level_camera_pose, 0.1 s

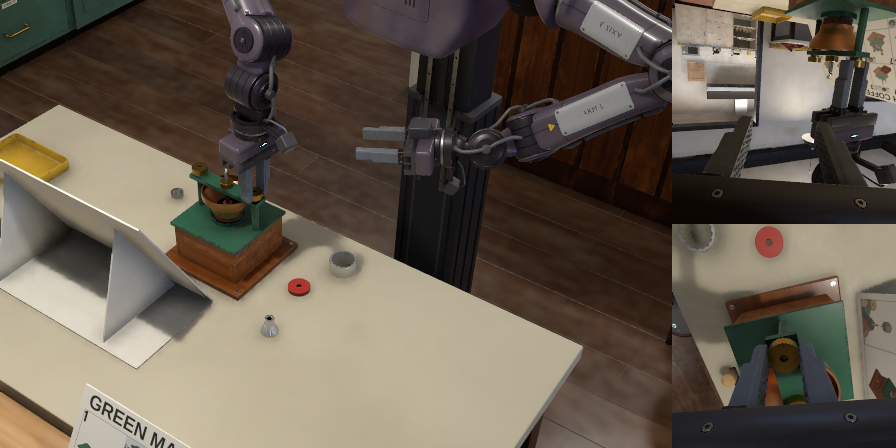R -108 1024 1335, 0 100 0, -67 0 -74, 25. L 82 972 1407, -97 12 21, -21 0 -98, 53. Base. Camera 1200, 2 63 77, 100 -3 0
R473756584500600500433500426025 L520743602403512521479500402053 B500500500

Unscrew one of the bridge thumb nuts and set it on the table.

R473756584500600500474500403016
